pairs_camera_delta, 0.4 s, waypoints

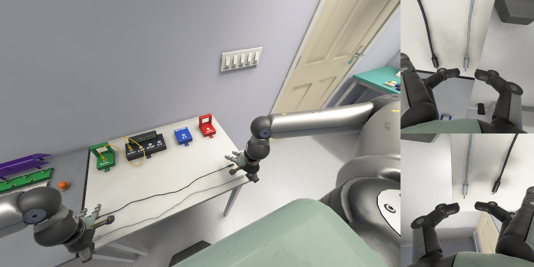R 205 181 690, 5 56 83, -55 -68 49, 26, tips 0 -23 129, 23 103 129, 0 21 131, -23 101 131. L -386 376 527, -18 65 74, 39 74 -55, 26, tips 0 23 129, 23 -103 129, 0 -21 130, -23 -103 129. Base. Camera 1478, 0 -68 -73

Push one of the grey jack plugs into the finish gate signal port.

R: position x=-12 y=+34 z=+32 rotation rx=+0.5 ry=+7.1 rz=+7.1 grip=-1 thumb thumb_x=+0 thumb_y=+0 thumb_z=+0 index index_x=+0 index_y=+0 index_z=+1 middle middle_x=+0 middle_y=+0 middle_z=+0 ring ring_x=+0 ring_y=+2 ring_z=-1 | L: position x=+5 y=+18 z=+32 rotation rx=-0.1 ry=+0.7 rz=+0.7 grip=-1 thumb thumb_x=+0 thumb_y=+0 thumb_z=+0 index index_x=+0 index_y=+1 index_z=+1 middle middle_x=+0 middle_y=+0 middle_z=+0 ring ring_x=+0 ring_y=+0 ring_z=+0
